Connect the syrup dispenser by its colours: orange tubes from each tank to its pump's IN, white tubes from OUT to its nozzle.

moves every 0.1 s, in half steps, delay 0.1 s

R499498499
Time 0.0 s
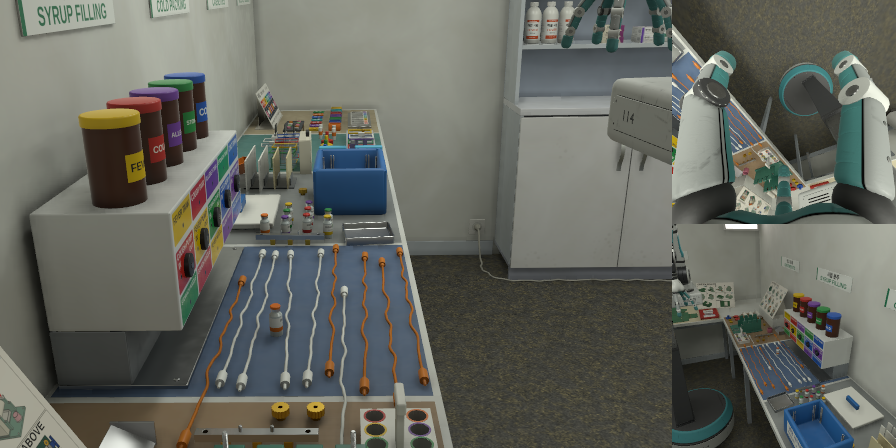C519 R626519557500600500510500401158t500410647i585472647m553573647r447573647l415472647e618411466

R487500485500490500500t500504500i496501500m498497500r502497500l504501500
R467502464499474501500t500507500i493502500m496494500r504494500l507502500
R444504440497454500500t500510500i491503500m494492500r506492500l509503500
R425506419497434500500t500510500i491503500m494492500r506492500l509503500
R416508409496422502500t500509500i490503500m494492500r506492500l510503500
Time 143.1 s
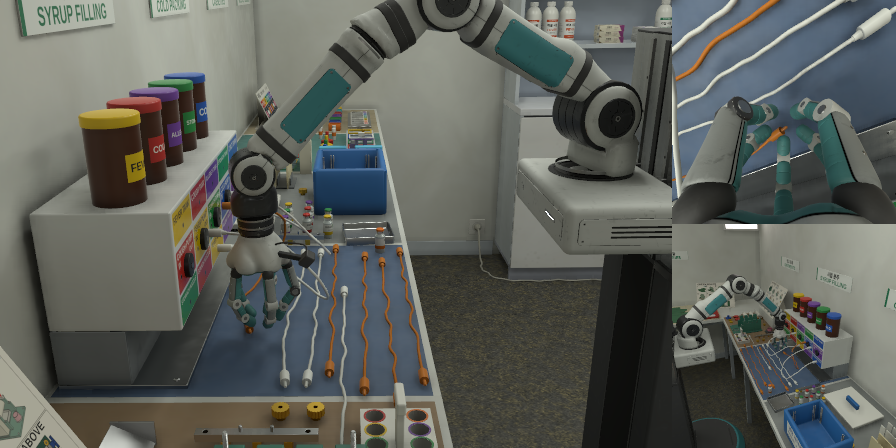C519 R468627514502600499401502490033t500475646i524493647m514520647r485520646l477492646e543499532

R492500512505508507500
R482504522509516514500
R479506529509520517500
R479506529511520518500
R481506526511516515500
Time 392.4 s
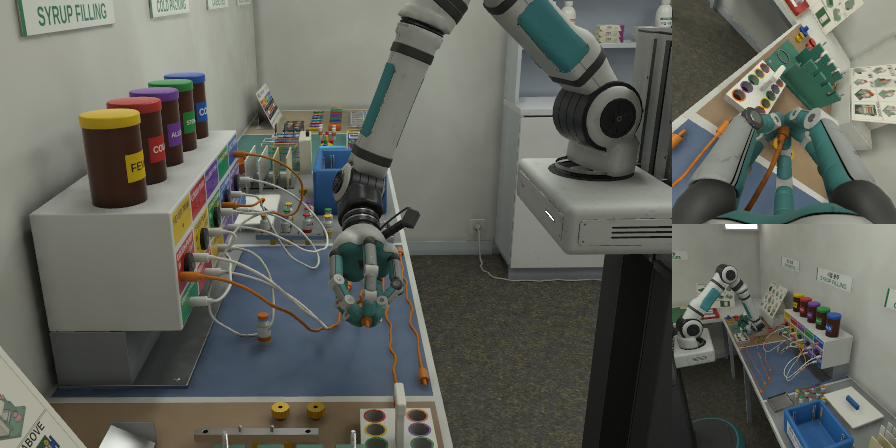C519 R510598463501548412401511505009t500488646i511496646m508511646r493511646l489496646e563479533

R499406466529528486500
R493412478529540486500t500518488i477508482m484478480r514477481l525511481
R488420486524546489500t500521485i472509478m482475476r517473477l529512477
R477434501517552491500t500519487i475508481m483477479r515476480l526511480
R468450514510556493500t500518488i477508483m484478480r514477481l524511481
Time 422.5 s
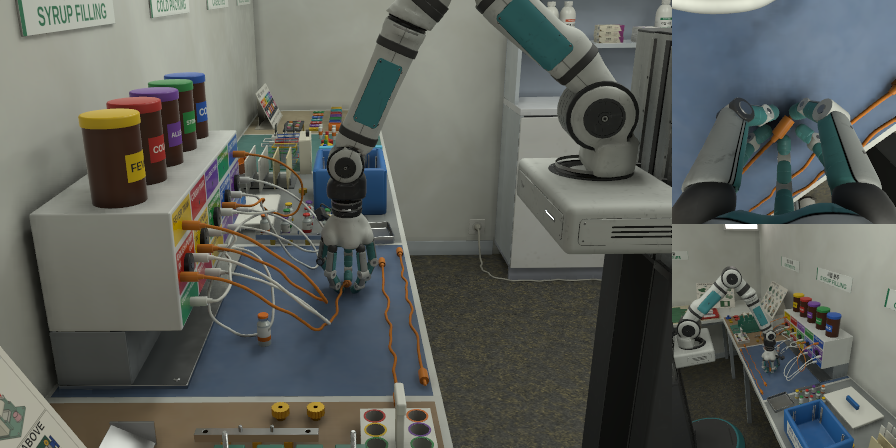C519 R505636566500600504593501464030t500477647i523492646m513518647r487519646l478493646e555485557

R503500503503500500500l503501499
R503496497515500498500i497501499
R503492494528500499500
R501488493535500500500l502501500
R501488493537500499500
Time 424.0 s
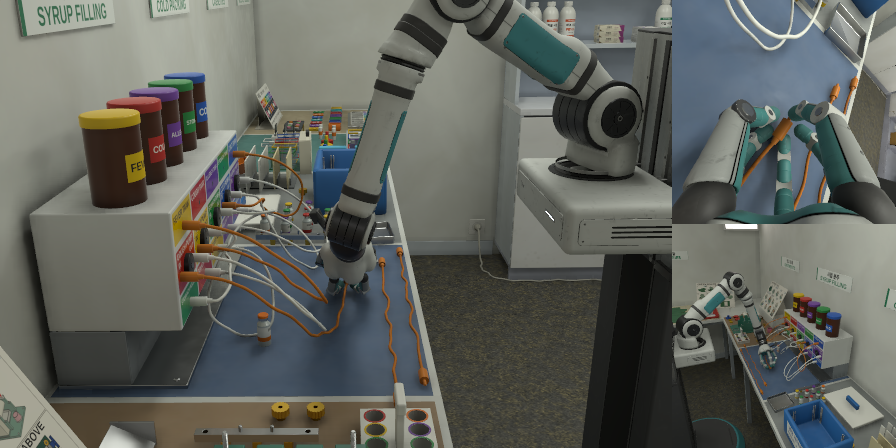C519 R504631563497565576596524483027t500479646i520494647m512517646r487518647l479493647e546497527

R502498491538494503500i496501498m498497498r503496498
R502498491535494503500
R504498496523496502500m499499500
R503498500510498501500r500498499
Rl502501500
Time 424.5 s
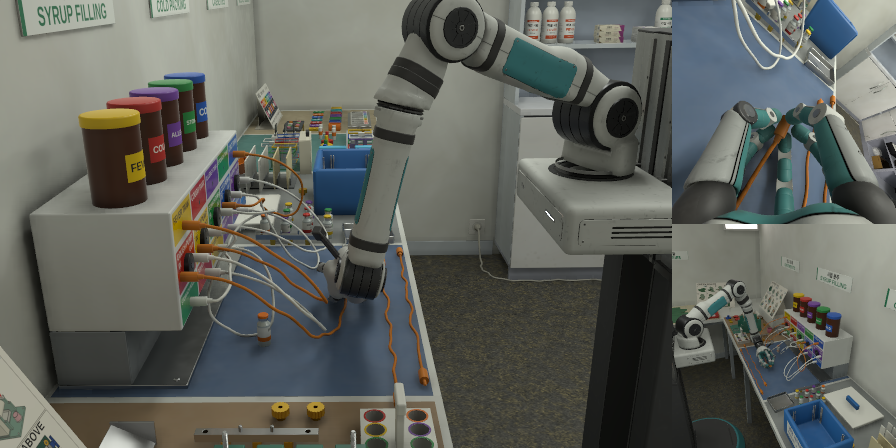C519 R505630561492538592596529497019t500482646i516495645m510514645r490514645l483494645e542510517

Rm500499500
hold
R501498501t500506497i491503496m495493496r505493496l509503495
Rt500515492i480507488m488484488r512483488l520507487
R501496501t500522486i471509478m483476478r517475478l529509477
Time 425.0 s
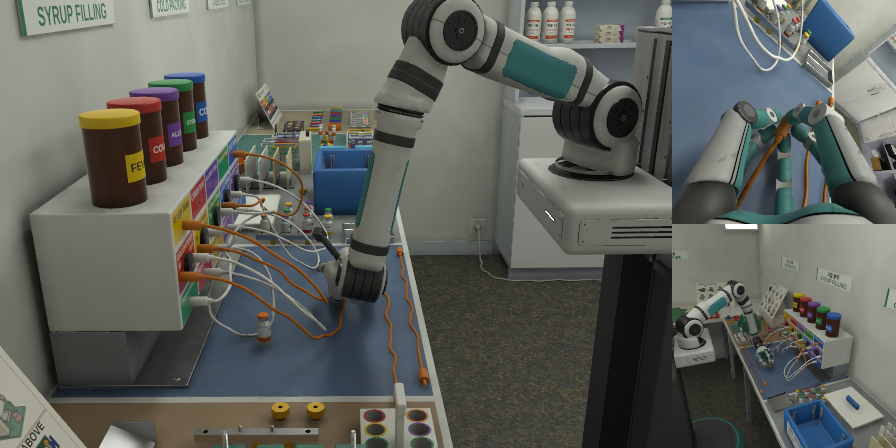C519 R505630561492537593596529497013t500485644i513496644m508511644r492512644l486495644e542510517

Rl526509479
R503494503t500517488i475509479r515478480
R503492503m486480481
R501488501
R501482501
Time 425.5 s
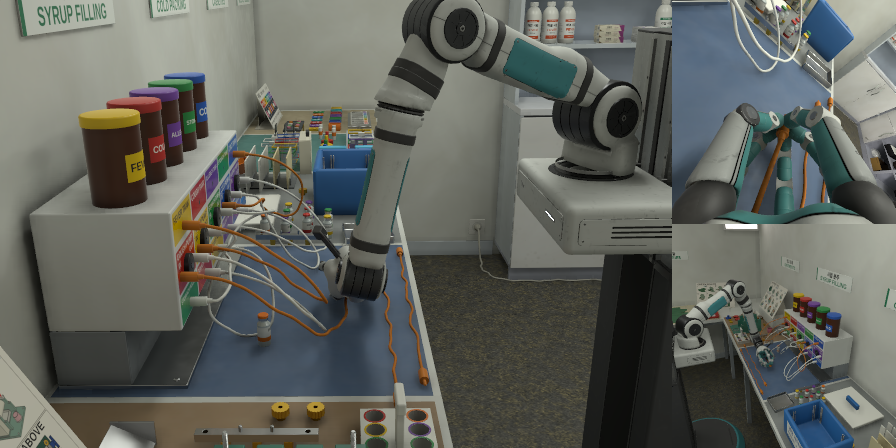C519 R505628561492537592596529497008t500487643i511496643m507509642r494510643l488496643e542509517

R501474501
R503468503
R501472501
hold
R501496501
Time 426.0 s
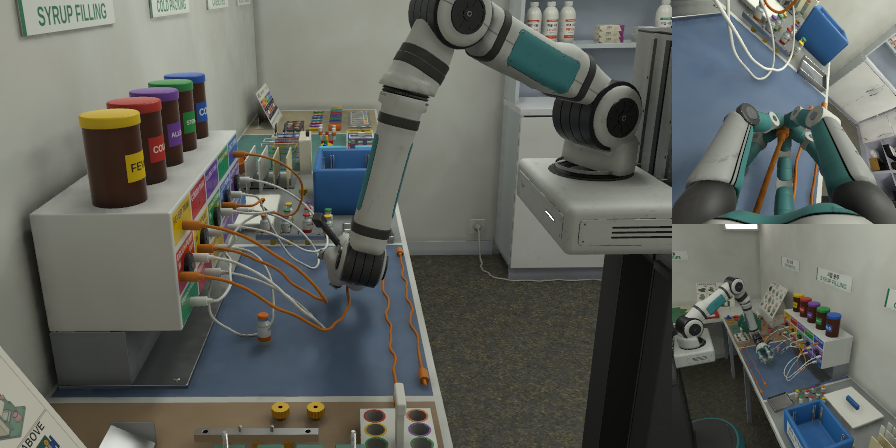C519 R505622561492537592596529497008t500487643i511496643m507509642r494510643l488496643e545504518

hold
hold
hold
hold
R503474494497498503500
R504444484497492506500
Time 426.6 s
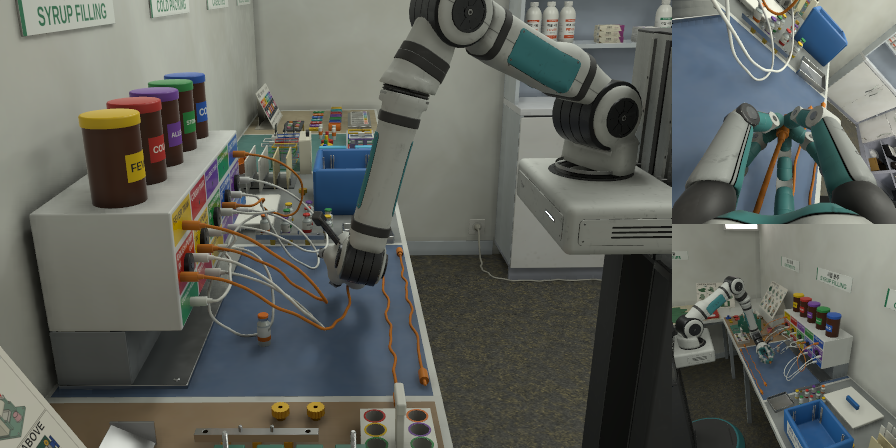C519 R505622561492537592596529497008t500487643i511496643m507509642r494510643l488496643e546502518

R505416472499478504500
R503400462503462500500
R495394458510440493500
R488400454518422487500
R480408448523414484500
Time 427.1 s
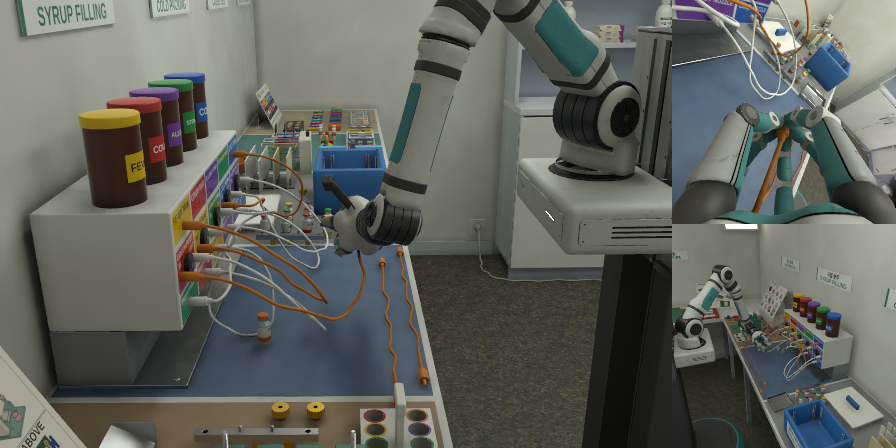C519 R503597551459535584591526533008t500487643i511496643m507509642r494510643l488496643e567480519

R468412446526414486500
R454422444531418490500t500518488i474509479m485479480l526509479
R441434440534422493500
R424454444537430496500
R413474450538440497500
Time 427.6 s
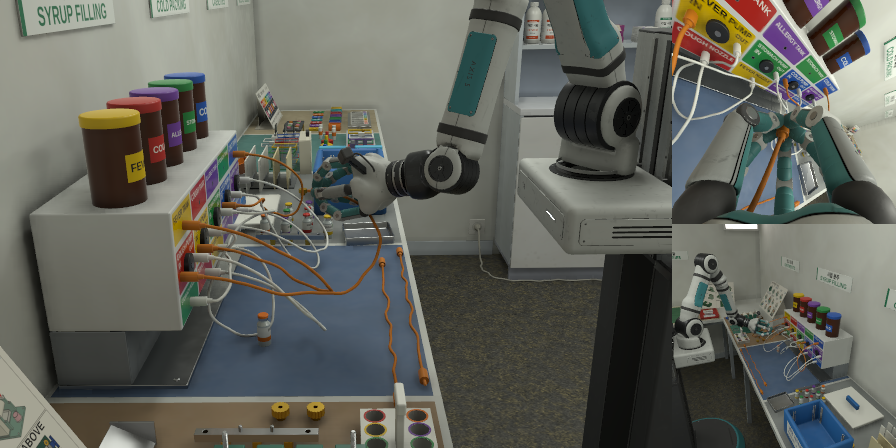C519 R489576533412524541542499591008t500487643i511496643m507509642r494510643l488496643e581469530

R411492458535452497500
R417500469531462499500
R424506479524470500500
R432510486518478501500
R433512490510488504500
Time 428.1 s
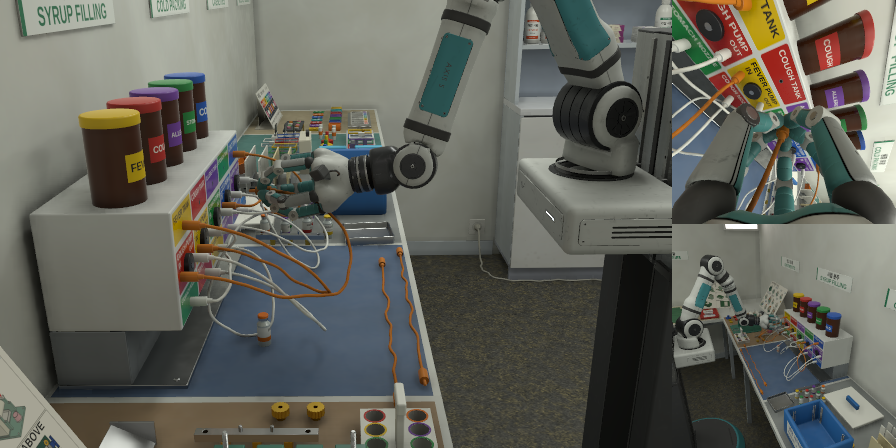C519 R467575523402518511506471595008t500487643i511496643m507509642r494510643l488496643e571474532

R436514493
R449512496499502504500
R466508499
R485502502
R497498503
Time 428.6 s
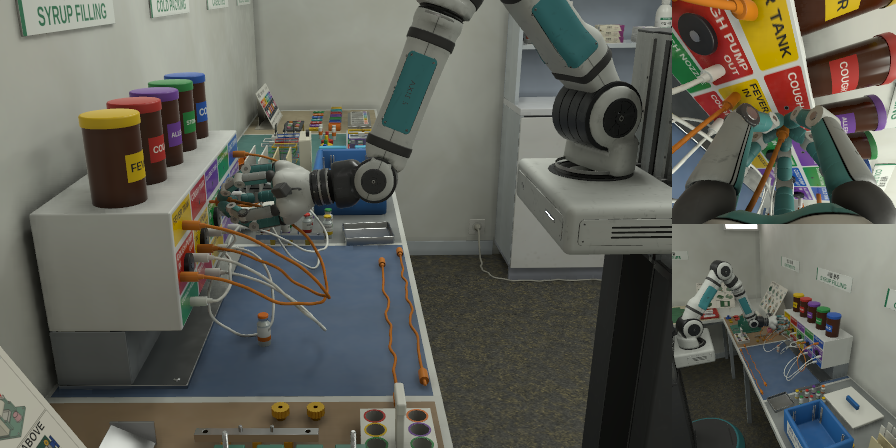C519 R453579521402515510505468595008t500487643i511496643m507509642r494510643l488496643e562480531

hold
hold
hold
hold
hold
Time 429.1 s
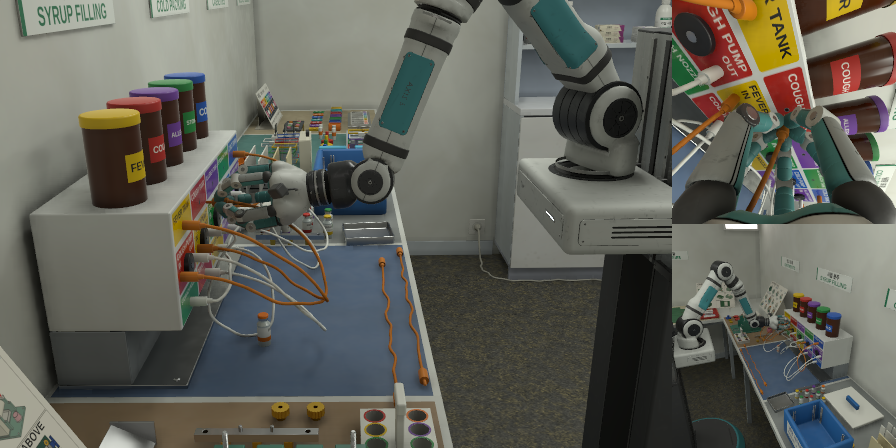C519 R453578521402515510504468595008t500487643i511496643m507509642r494510643l488496643e562480531

hold
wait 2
R500498503
R497498503500498503500
R494498503500496503500
R492498503
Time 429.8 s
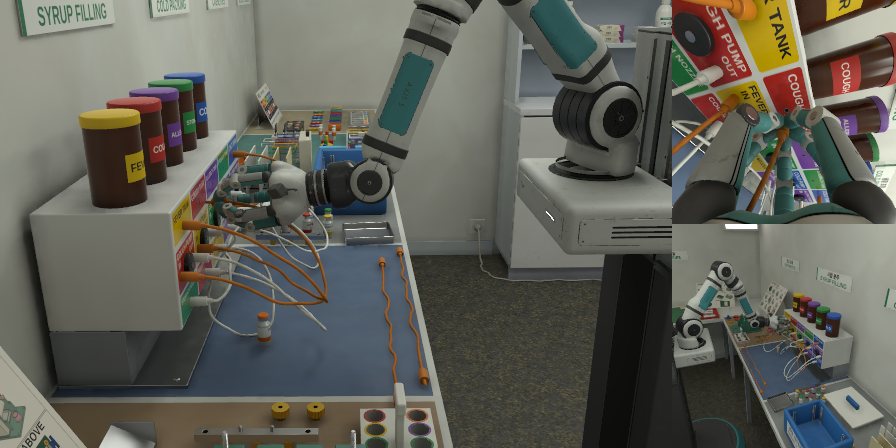C519 R452578521401514509504468595008t500487643i511496643m507509642r494510643l488496643e561481531

R492498503
R493498502
R493498502
R492498503
R492498503
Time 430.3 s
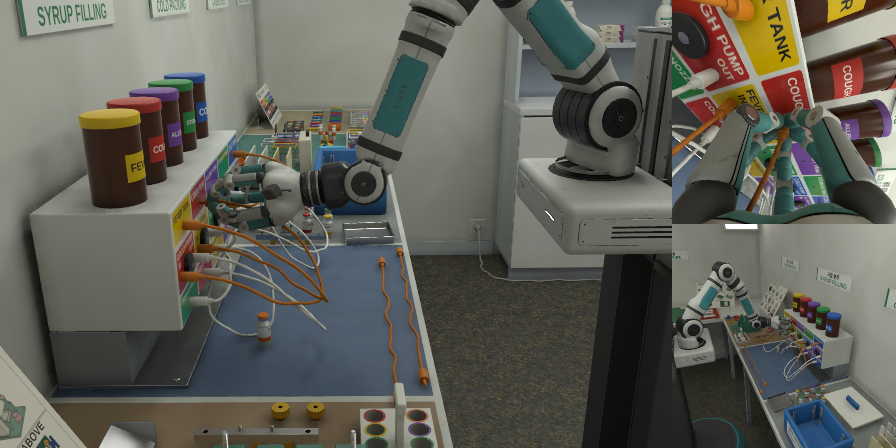C519 R450579521401514508503468595008t500487643i511496643m507509642r494510643l488496643e560481531

R489498503
R501498501
R503498503
hold
hold
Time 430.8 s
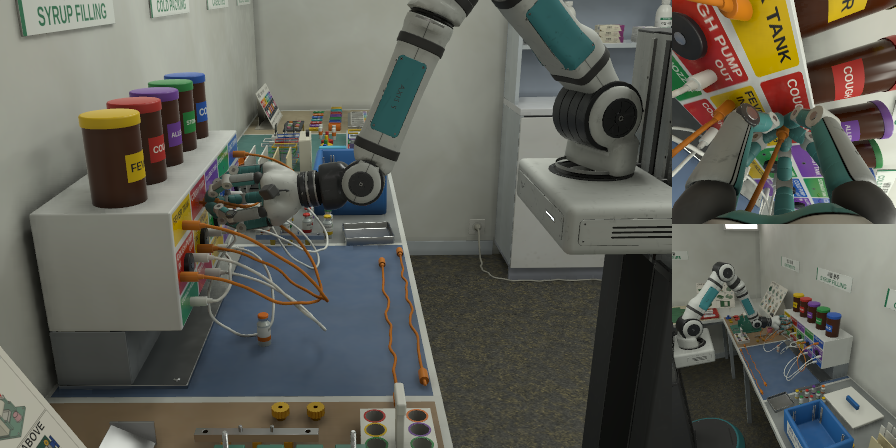C519 R449579521401514508503468595008t500487643i511496643m507509642r494510643l488496643e560482531

hold
hold
R496498502
R489498503
R483498503
R478498504
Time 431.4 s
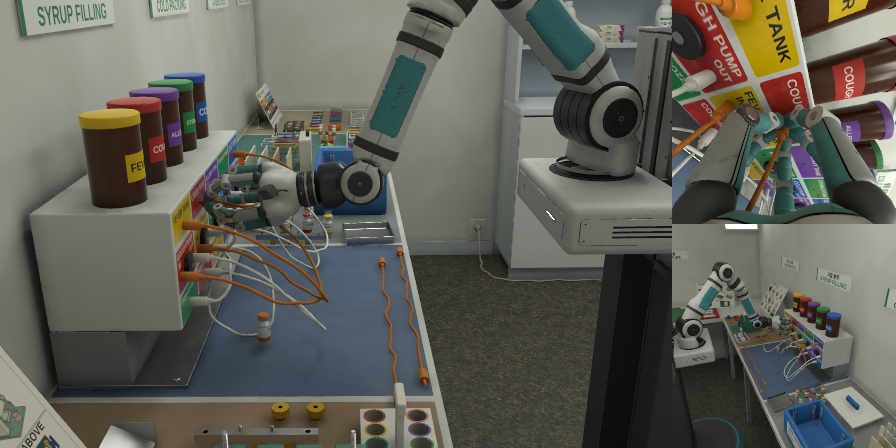C519 R448579521401514508503468595008t500487643i511496643m506509642r494510642l488496643e559482531

R470496503
R468498503
R470498503
hold
hold
R490498502i475509480m485479481l525509480
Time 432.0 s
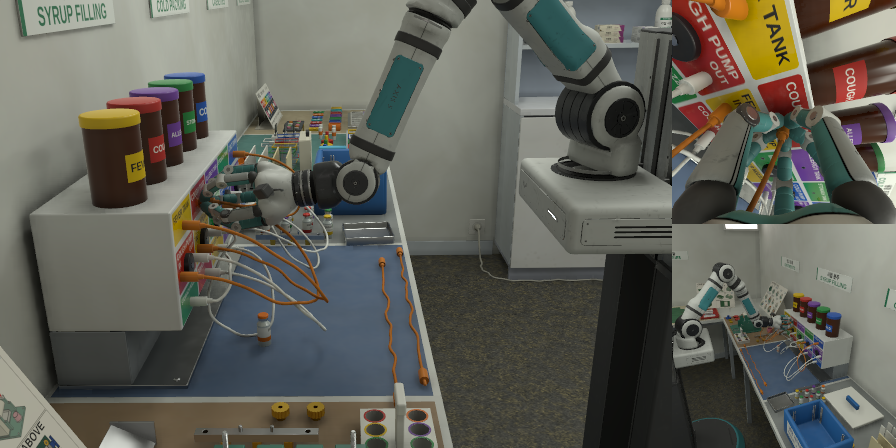C519 R447578521401515508503468595008t500487643i511496642m506509642r494510642l488496642e559483531

R503498503t500511493i483506488m490486489r510485488l518506488
R506498503t500499500i499501498m500499499r500498499l502501498
R507498501t500490503i511497503m507509504r493509504l490497503
R511498502t500488504i513497504m508511505r491510505l488497504
R517496502t500489503i513497504m508511504r491511504l487497504
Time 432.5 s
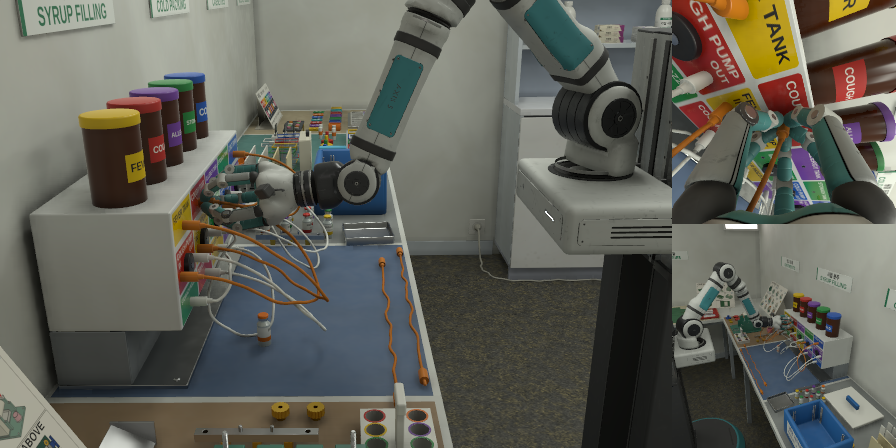C519 R447578521401514508503468595013t500484644i514495643m508511643r492512643l486495643e559482531

R527492500t500496501i506498502m504505502r496505501l494498502
R534488501i501499500m501501500r499501500l499499500
R538480503i499500500l501500500
R538476503t500501500
R526482502
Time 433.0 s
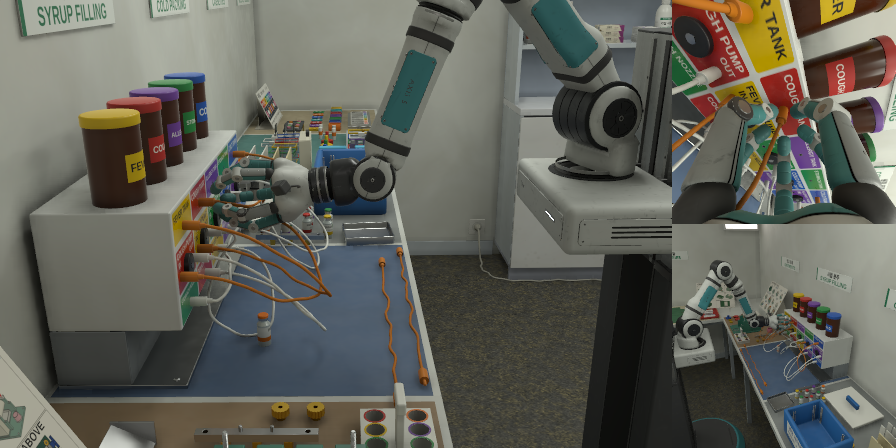C519 R456576521401514508503468595034t500475647i524492647m515520647r485520647l476492647e566477532

hold
hold
R520490505l503501499
R540482510501500499500l503502498
R560478520500500497500l504502498
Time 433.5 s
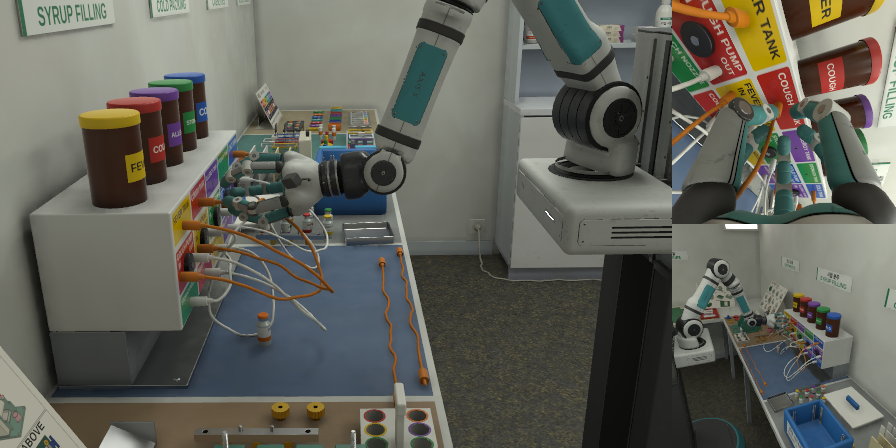C519 R460573521401514508503468595034t500476647i524492647m515520647r485520647l474491648e570474533

R574478535497506494500l505502498
R577484558481528491500l505502498
R574492574464550486500
R564502581450564484500
R554510583441570487500l501502499
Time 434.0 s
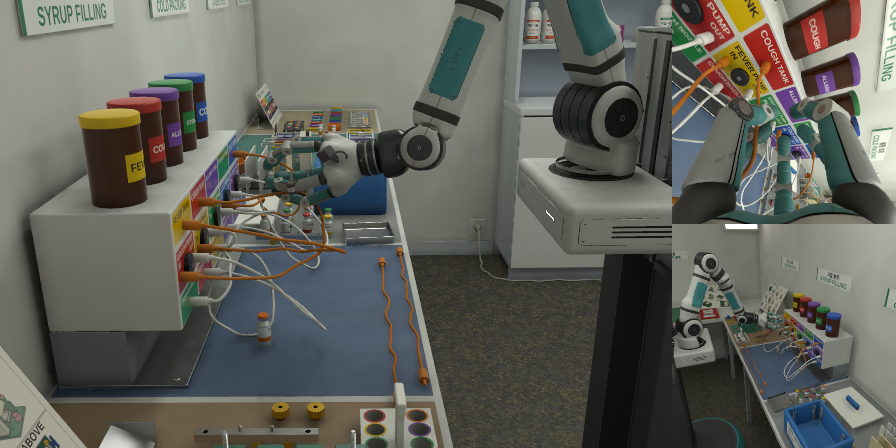C519 R479570535408526528525485596034t500476647i524492647m515520647r485520647l479491646e586466537

R547514582436576490500
R547518579433578493500l500505499
R548520575429578497500l500509499
R551522572429578500500l500514499
R554524569432578503500l503517498
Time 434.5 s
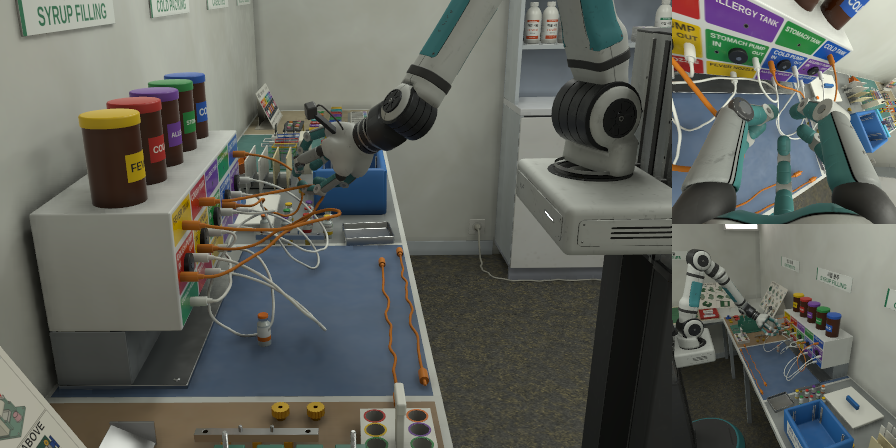C519 R490576555442559556581533549034t500476647i524492647m515520647r485520647l474479647e593463542

R556524569432576506500l508521497
R558526570434576510500l514525495
R562528574438578511500l520528493
R549526562440580515500l507504498
R543532551441582516500l500493502
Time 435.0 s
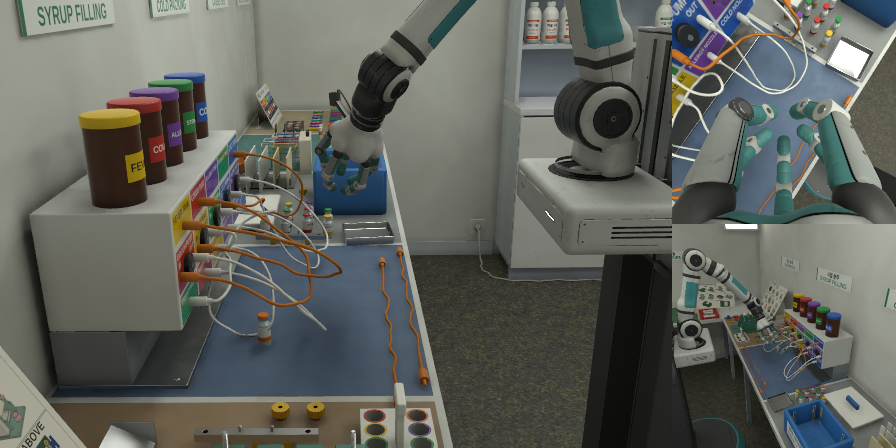C519 R505584572474587542579544457034t500476647i524492647m515520647r485520647l479503644e598462549

R544536549444586516500l497490503
R550542552448588515500
R552554553456582509500
R554568553463574501500
R544590546474550490500
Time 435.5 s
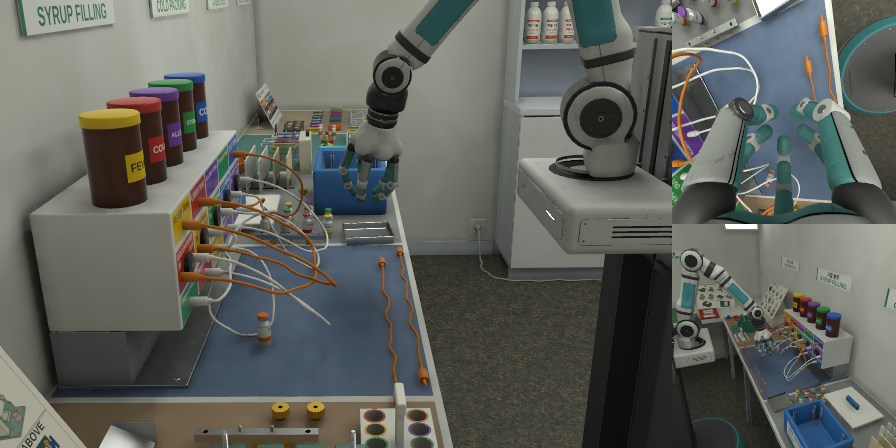C519 R518597584483598513515516402034t500476647i524492647m515520647r485520647l477493647e595463556

R533606536485524478500
R518594519492510479500
R507568507495502485500
R503534500
hold
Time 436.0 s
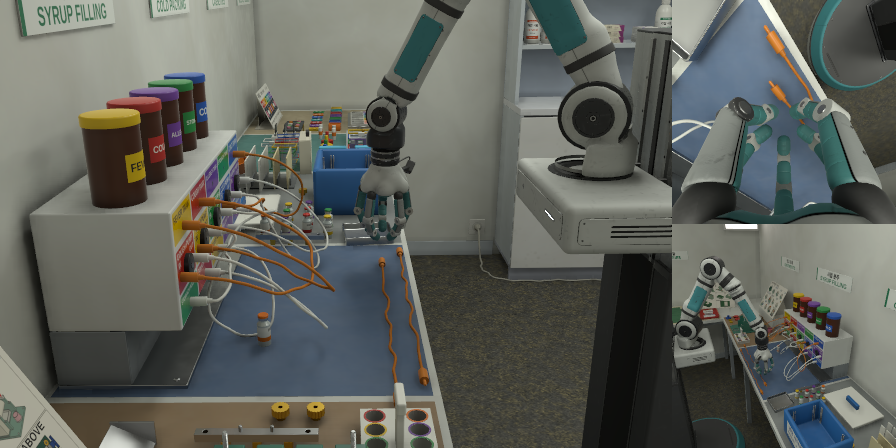C519 R524620590500600503498503400034t500476647i524492647m515520647r485520647l477493647e575472566

R503498500
R503498500500500500500
hold
R500498500
hold
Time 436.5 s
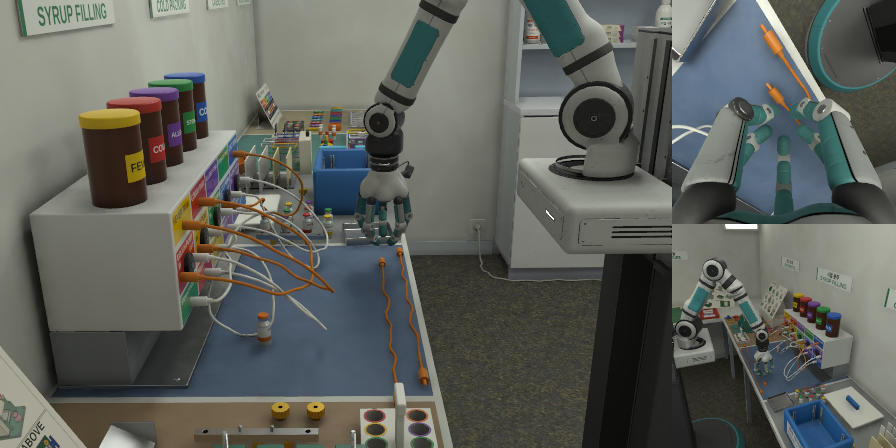C519 R525620590500600503498503400034t500476647i524492647m515520647r485520647l477493647e575472566

hold
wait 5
R502528515
R500554530
R500562527
R501554514
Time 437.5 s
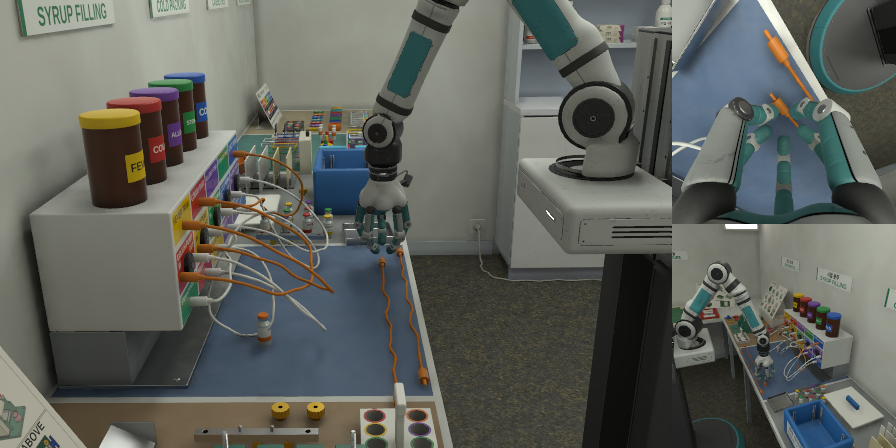C519 R524629595500600503498503400034t500476647i524492647m515520647r485520647l477493647e568477571

R503538506
R503524500
R501514499
R503508500t500502500i498501500m499499500r501498500l502500500
R501504501t500502499i497501499m498498499r502498499l502500499
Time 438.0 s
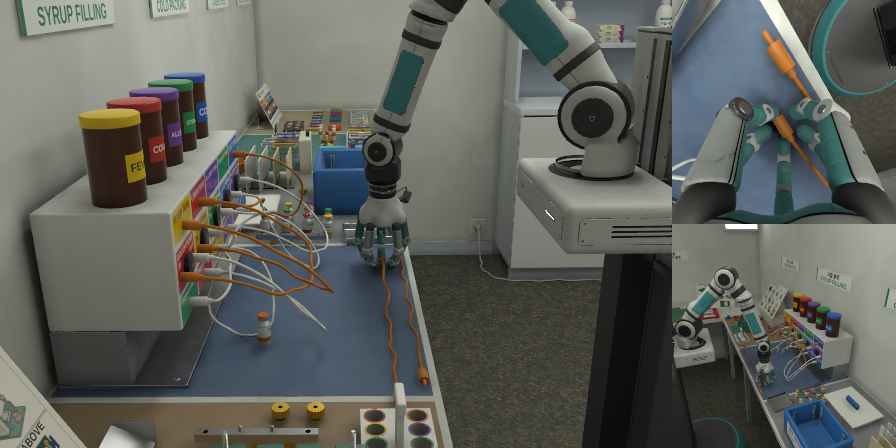C519 R524636595500600504498504400033t500476646i523492647m515520647r485520647l477493647e564481574

R501502501t500502499i496501498m497497498r503496498l504501498
R501502501t500502499i496501498m497497498
R503500500503500500500
R504498498511500500500m499499500
R501496496520500499500
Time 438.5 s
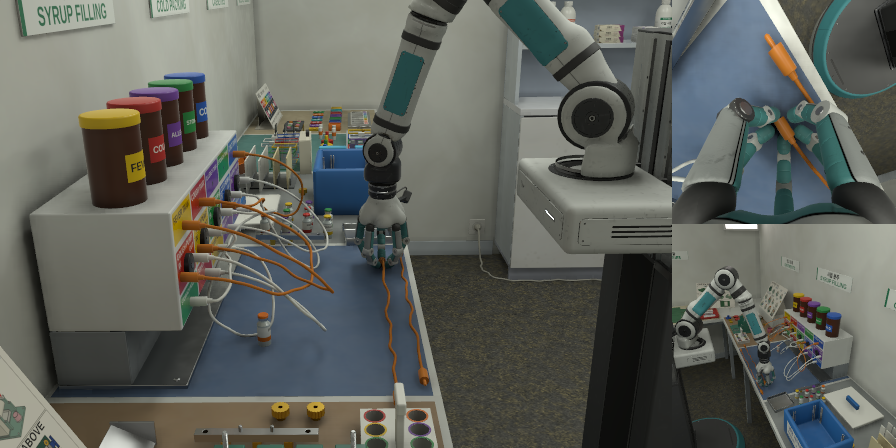C519 R524636596500600507498507400026t500479645i519494645m512517645r488516645l481494645e563481573

R503492494524500500500
R503490494527500500500
R501492496527502500500
R500492494528502499500
R501492493533500500500
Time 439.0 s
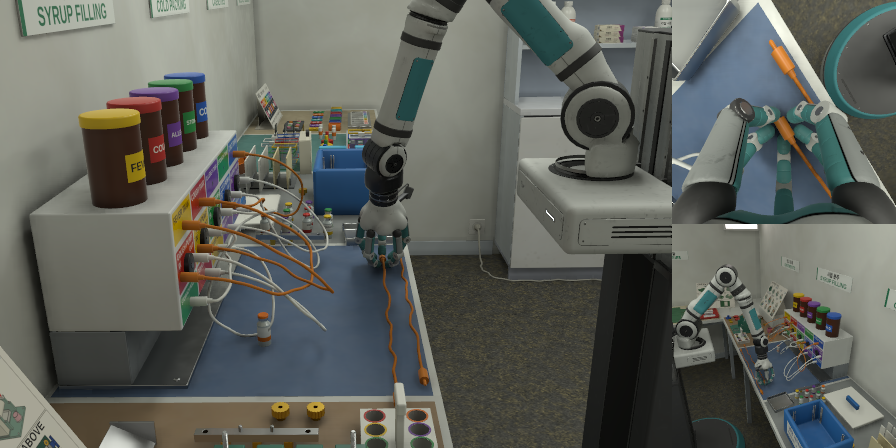C519 R524634595501595531498531405026t500479645i519494645m512517645r488516645l481494645e561481565

R501492493537500501500
R501494493540500501500
R500494492541500500500
R501496490538500500500
R501496490538500500500
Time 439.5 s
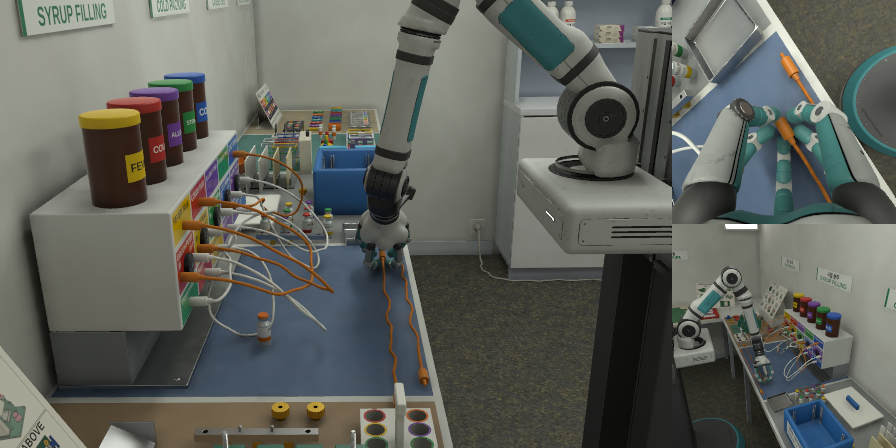C519 R524633594501580560498560420026t500479645i519494645m512517645r488516645l481494645e555484555

R501496490540500501500
R501498490541500500500
R501498490540500498500
R502498491534500499500
R503498497521500501500t500501502i500500502m500499502r500500502l500500502
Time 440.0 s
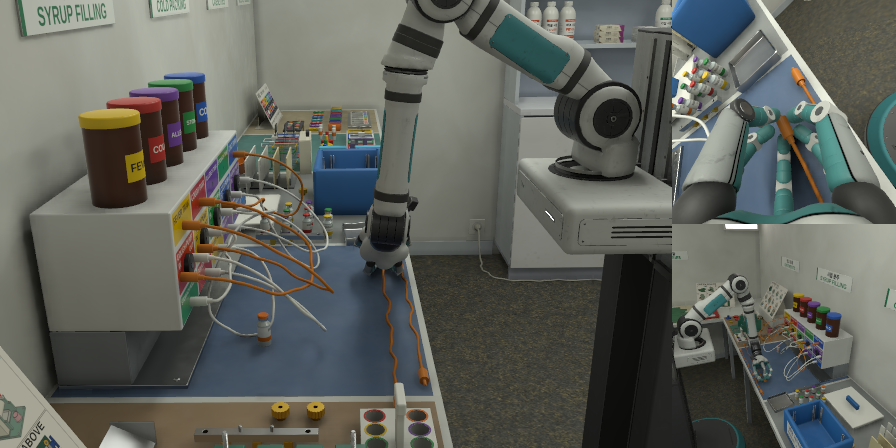C519 R524631591502551586499586449025t500479645i519494645m512517645r488516645l481494645e542499540

Rt500502502i499500502m499498502r501499502l501500502
R503500503t500503501i498501501m498497501r502498501l502501501
Rt500505500i496502500m497495500r503496500l504502500
R501498501t500506500i495502500m496495500r503495500l505502500
Rt500505500i495501500m496495499r503496500
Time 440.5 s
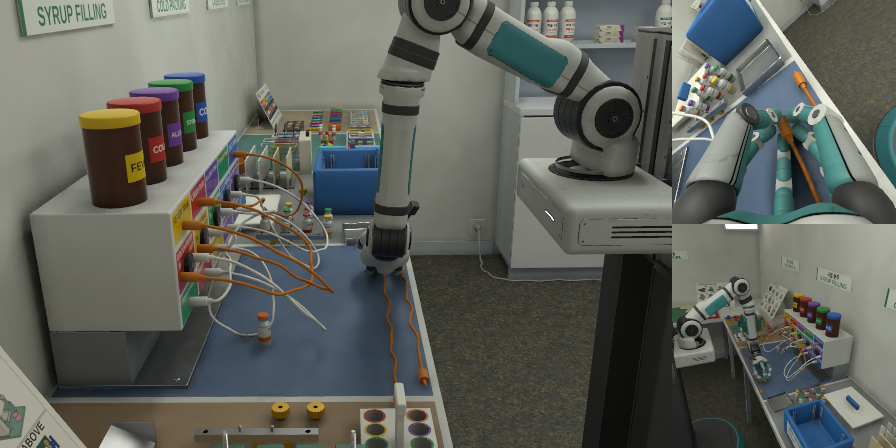C519 R524631591501548588499588452017t500484647i516495647m510513648r490514647l484495647e541501539

R501496501t500506500i495501500m499499499r501499500l505501500
Rt500501499i495502500l505501500
R501496501i497501500l501500500
R501496501t500507496i492502495m493491495r507491494l508502495
R501492501t500515491i481506486m486481487r514482486l519506486
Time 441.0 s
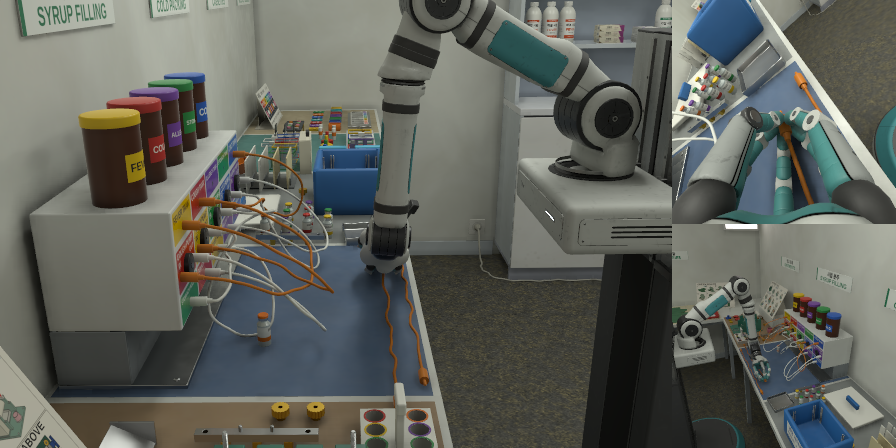C519 R524630591501548588499588452013t500487646i512496648m509512647r490512647l487496647e542500539

R501486501t500523485i470509475m480473476r520473476l530510476
R503480503t500525483i467511471m479471472r522471472l533511472
R503472503t500524483i468511472m479472472
R501468501
R501476501m478472472
